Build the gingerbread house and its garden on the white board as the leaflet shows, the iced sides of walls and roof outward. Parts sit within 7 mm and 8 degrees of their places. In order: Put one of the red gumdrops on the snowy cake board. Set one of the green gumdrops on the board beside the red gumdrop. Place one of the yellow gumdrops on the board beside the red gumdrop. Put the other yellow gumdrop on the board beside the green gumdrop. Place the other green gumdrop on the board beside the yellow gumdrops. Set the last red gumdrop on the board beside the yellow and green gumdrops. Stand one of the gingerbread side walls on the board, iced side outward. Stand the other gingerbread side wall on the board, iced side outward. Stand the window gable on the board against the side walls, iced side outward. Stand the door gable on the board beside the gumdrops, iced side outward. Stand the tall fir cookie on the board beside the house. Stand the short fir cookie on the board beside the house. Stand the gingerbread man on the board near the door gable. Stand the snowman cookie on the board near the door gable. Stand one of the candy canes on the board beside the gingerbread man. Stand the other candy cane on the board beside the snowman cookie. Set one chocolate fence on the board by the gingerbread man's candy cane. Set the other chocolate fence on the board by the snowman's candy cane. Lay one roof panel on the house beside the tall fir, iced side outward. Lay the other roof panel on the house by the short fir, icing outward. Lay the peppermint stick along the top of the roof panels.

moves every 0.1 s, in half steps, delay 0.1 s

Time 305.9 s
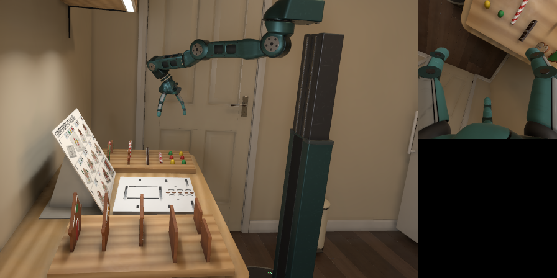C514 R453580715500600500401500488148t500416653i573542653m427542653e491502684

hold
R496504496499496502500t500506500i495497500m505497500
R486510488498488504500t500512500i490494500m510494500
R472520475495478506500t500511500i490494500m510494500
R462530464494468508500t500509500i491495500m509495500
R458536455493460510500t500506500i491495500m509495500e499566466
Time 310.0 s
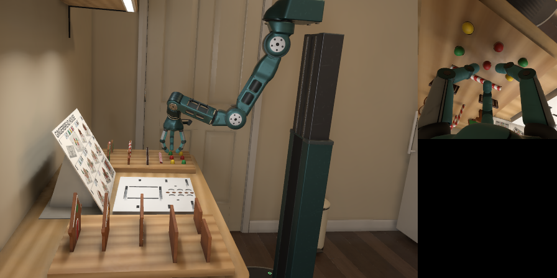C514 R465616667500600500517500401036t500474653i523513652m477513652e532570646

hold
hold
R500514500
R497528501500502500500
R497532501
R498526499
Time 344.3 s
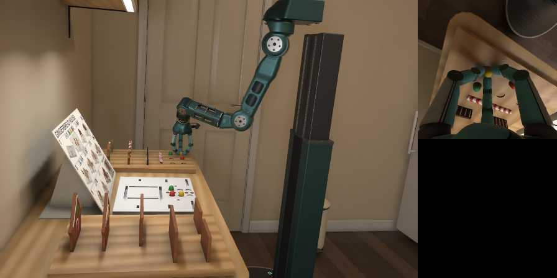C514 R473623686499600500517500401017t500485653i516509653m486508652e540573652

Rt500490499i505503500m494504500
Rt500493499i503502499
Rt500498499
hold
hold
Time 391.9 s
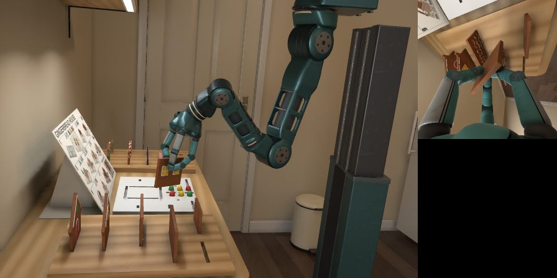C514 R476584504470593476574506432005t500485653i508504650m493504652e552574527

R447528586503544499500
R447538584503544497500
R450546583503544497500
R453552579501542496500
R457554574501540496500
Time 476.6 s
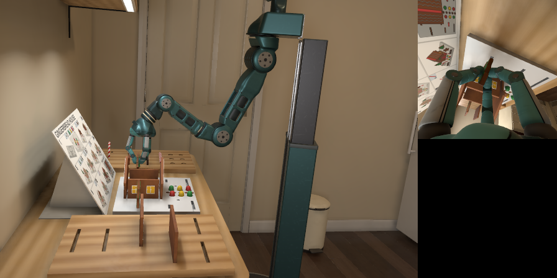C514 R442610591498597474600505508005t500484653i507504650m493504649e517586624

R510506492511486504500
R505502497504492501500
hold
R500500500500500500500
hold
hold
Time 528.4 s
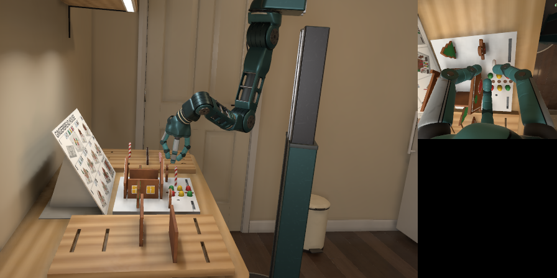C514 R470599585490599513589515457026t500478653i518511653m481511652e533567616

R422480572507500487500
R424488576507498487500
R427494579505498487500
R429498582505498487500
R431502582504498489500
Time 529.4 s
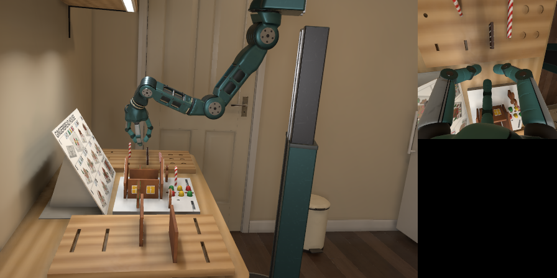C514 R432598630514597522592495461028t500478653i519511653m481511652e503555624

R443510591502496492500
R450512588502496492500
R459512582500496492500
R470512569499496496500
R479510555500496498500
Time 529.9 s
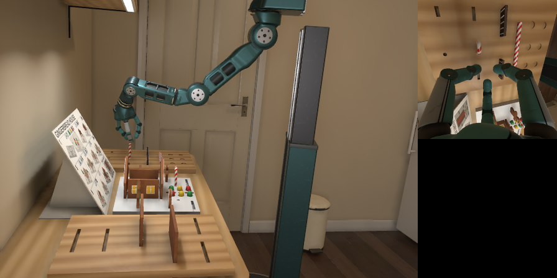C514 R419601653522595522592487464028t500478653i519511653m481511652e489545634

R487508536500498498500
R491504523
R498502510
hold
hold
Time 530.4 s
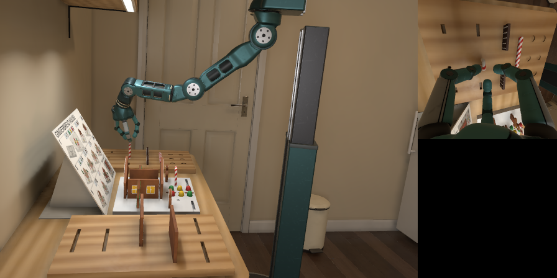C514 R417603659523595522593486465028t500478653i519511653m481511652e486542637

hold
hold
R500514498500494498500
R500530498498488498500
R501542496
R501546496
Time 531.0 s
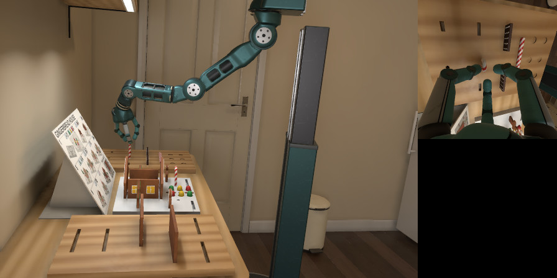C514 R417607658522595523594485470028t500478653i519511653m481511652e486542637

R501544496500500500500
R501538496
R500526498
R500514498
R502508500
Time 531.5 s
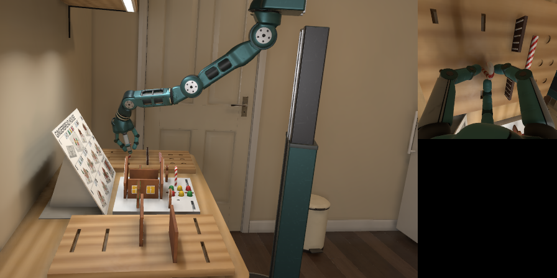C514 R418617658523595523594485470028t500478653i519511653m481511652e484539637

hold
R500500500
Rt500503500i497498500m502499500
Rt500505500i495497500m504498500
Rt500505500
Rt500505500i495497500m504498500
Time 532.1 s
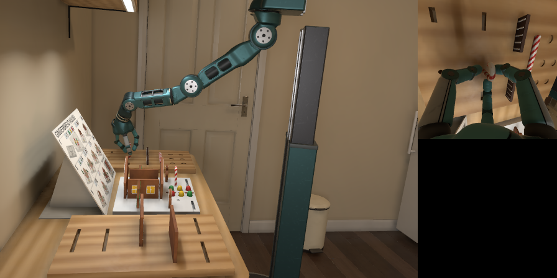C514 R418617657523595523594485470021t500482653i516509653m483510652e484539637

Rt500505500i495497500m504498500
Rt500505500i495497500m504498500
Rt500505500i495497500m504497500
Rt500505500i495497500m504497500
Rt500505500i494497499m505497500
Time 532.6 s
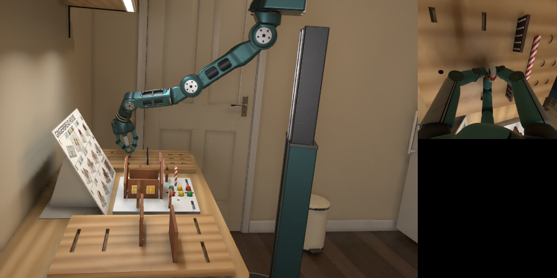C514 R418617658523595523594485470007t500489653i510506653m488507653e484539637

Rt500503498i495497497m504498498
Rt500506496i491495494m508496495
Rt500509494i488493491m512493492
hold
Ri489494493m511494493
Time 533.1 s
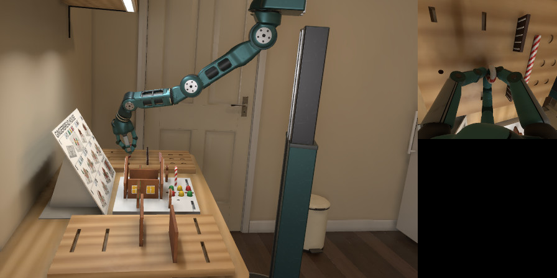C514 R418617657523595523594485470004t500490652i508504652m489506652e484539637

Rt500508496
hold
hold
R500486500
R500474500
R500472498500502500500
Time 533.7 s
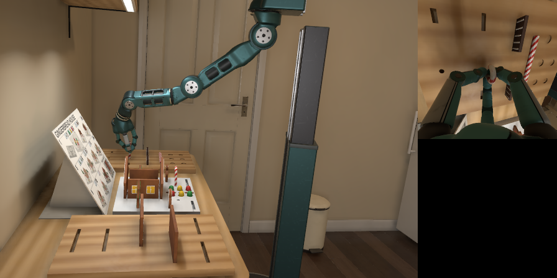C514 R418615657522595523594485470004t500490652i508504652m489506652e485540637

R502472492498506500500
R503476474492518500500
R505480454486530499500
R506480438482538498500
R509478426480542498500
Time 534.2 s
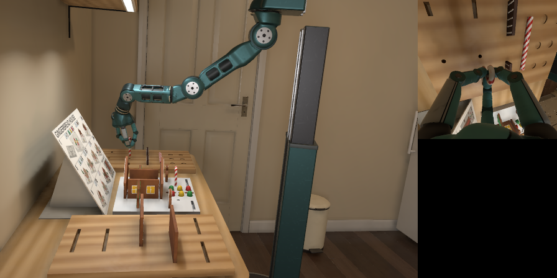C514 R419608648526596509586481453004t500490652i507504652m489506652e484540634

R510476420478546498500
R510478418478546498500
R509478416480546496500
R509476414480546496500
R509476414478546496500
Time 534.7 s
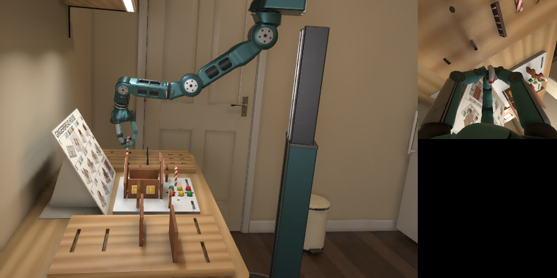C514 R421602624525594479558468425004t500490652i507504652m489506652e483537629

R509478412479544494500
R507476412479546494500i490495494m510493494
R507476412479546494500
R509476412479544492500
R508476410481544492500
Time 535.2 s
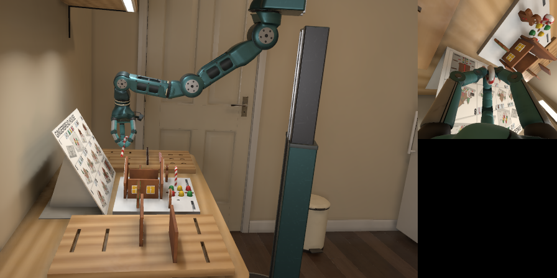C514 R424595599515586452521450416004t500490652i507504652m489506652e484537623

R508476410481546492500
R509476412479546492500
R511476413479546492500
R513476413480546490500
R515476415480544490500
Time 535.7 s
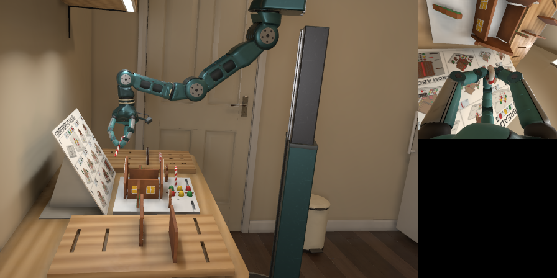C514 R426588574496575435481435426004t500490652i507504652m489506652e488541617

R517478416480544490500
R524484419480546488500m510493494
R529488424482546486500m510493494
R540496431485544483500i490495495m510493494
R551502439487544481500m510492494
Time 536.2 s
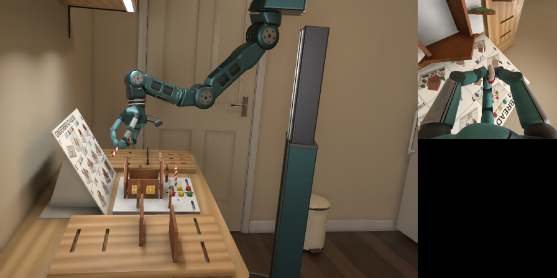C514 R433584552475566429446430453004t500490652i507504652m489506652e497548611

R563510449490544478500m510492494
R572516457493544476500i490495494m510492494
R578516465495542475500i490495494m510492494
R581514471495542473500i490495494m510492494
R584516480498540469500m510492494
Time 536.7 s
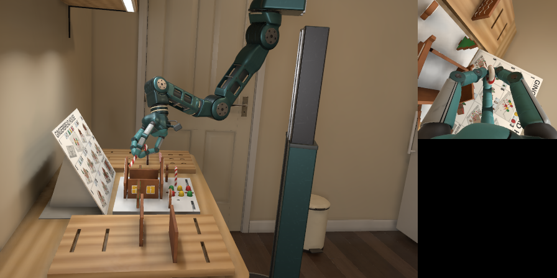C514 R453588541462569439419443486004t500490652i507504652m489506652e512557609

R586516487502538468500m510492494
R583518494507538467500m510492494
R577522501509536465500m510492494
R567528511511534465500i491495495m510492494
R555536519515532466500m510492494
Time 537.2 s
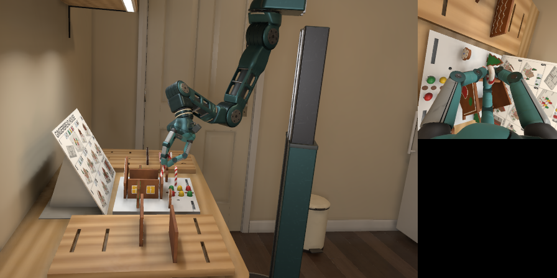C514 R475594540468584457405471515004t500490652i507504652m489506652e523562610

R538546524519530467500m510492494
R522552523518526469500m510492494
R513550519517522475500t499508496m510492494
R507542514514516482500t499508496m510492494
R505528507509510487500t499508496m510492494
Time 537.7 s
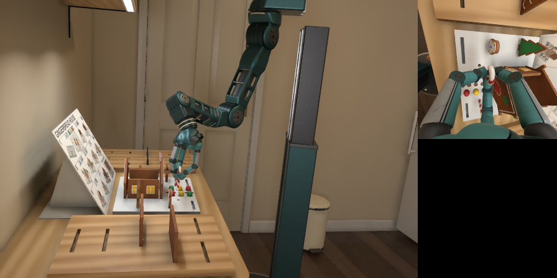C514 R482607546483596477406491533004t500490652i507504652m489506652e523562609

R503516505505506493500t499508496m510492494
Rt499508496m510492494
R502502502500502500500t499508496m510492494
R500500500t499508496m510492494
Rt499508496m510492494
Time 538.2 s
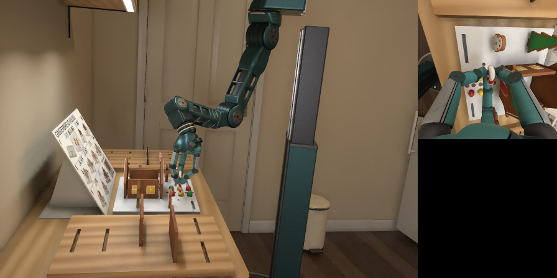C514 R483609547485597480407493537004t500490652i507504652m489506652e523562609

Rt499508496m510491493
Rt499508496m510491493
Rt499508496m510491493
Rt499508496i491496495m510491494
R500500500500498500500t499508496i491496495m510491494
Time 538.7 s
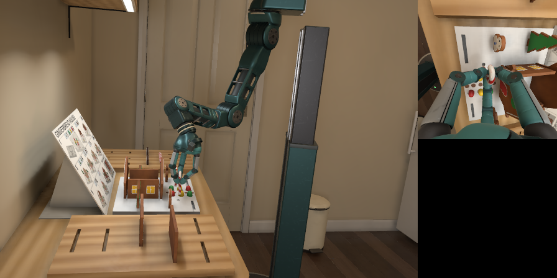C514 R482609547485597480407493537004t500490652i507504652m489506652e523562609

R500504500500494502500t499508496i491496495m510491494
R498508498501490504500t499508496i491496495m510491493
R498512498501488504500t499508496i491496495m511491493
R498510498501490504500t499508496i491496495m511491493
R500510500501494504500t499508496i491496495m510491493
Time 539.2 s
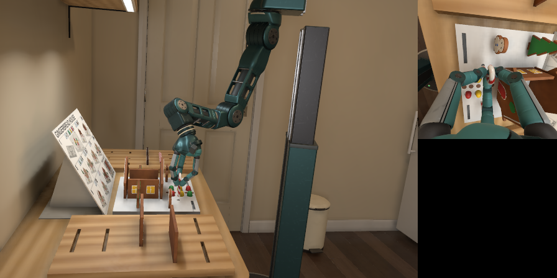C514 R482612546484597479405490529004t500490652i508504652m489506652e522562608

R500510500t499508496i491496495m510491493
R500512500500498500500t499508496i491496495m510491493
R500510500t499508496i491496495m510491493
R500506500t499508496m510491493
R500506500t499508496m510491493
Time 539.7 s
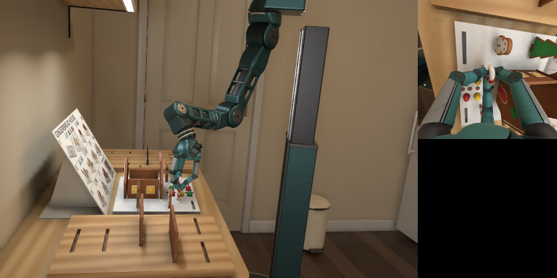C514 R482614546483596479404489527004t500490652i508504652m489506652e523562608

R500508500t499508496m510491493
R500508500t499508496m510491493
R500510500t499508496m510491493
R500510498506500501500i491496495m510491493
R501510494512500502500i491496495m510491493
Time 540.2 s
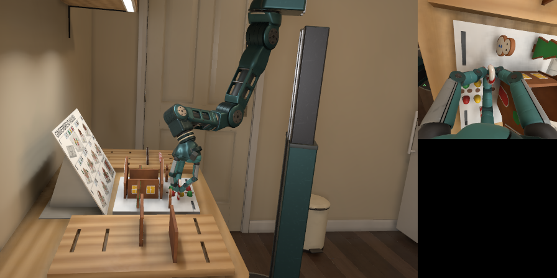C514 R482617546483597481404488527004t500490652i508504652m489506652e522561608

Ri491496495m510491493
R500502498504500501500i491496495m510491493
Ri491496495m510491493
Ri491496495m510491493
Rt499508496i492496496m509492494
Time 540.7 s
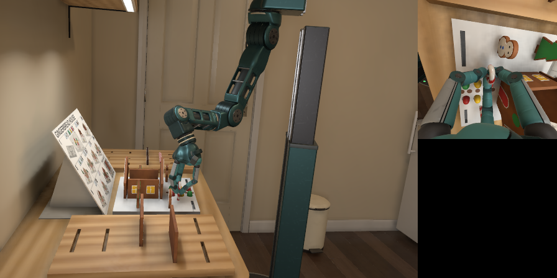C514 R482618546482597485404487526004t500490652i508504652m489506652e522560606

Rt500503498i496498498m504496497
Rt500499500i501500500m499500500
Rt500499500
Rt500499500i501501500m499501500
Rt500498500i502501500m498501500
Rt500496500i503502500m497502500
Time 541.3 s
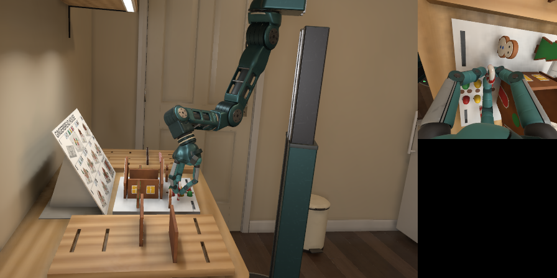C514 R482617546482597485404487526009t500488652i510506653m487507652e522560606

Rt500493500i507504500m494503500
Rm496502500
Rm499501500
hold
hold
R500484500
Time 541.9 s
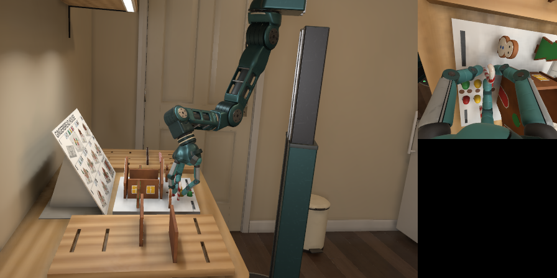C514 R482617546482597485404487526021t500481652i516509653m483510652e522560606

R500468500t500497500i503502500m498501500
R500456500t500494500i506503499m495503500
R500450500498502502500i505503500
R498450500
R496452497497498505500
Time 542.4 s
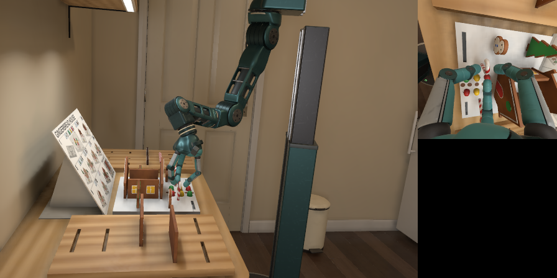C514 R482607545481597484405486527032t500476652i521512652m479512652e522560605

R484452487493490517500
R471452480488484528500
R456452483487478534500
R444454493486474538500
R429458508488472538500
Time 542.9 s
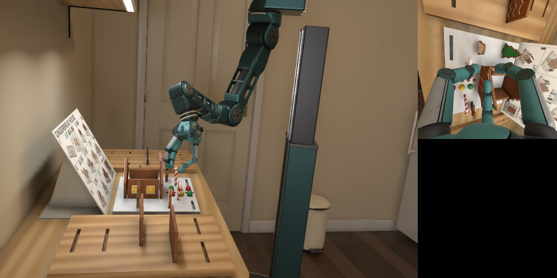C514 R474594541464589472407467516033t500475652i522513653m478512652e521560605

R422464523490470539500
R417468538495468538500
R418476551499466536500
R424488562502462533500
R435502573507460528500
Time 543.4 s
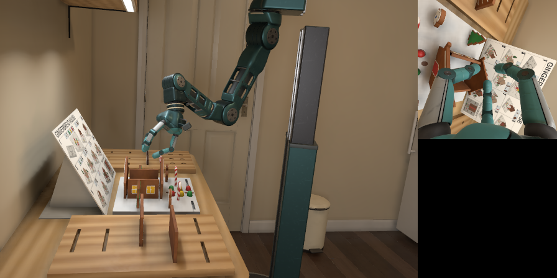C514 R452585550448570452423437492033t500475652i522513653m478512652e517561612

R447514581513460525500
R458524587516458522500
R469530592519458516500
R477532595522458513500
R481530596524458511500
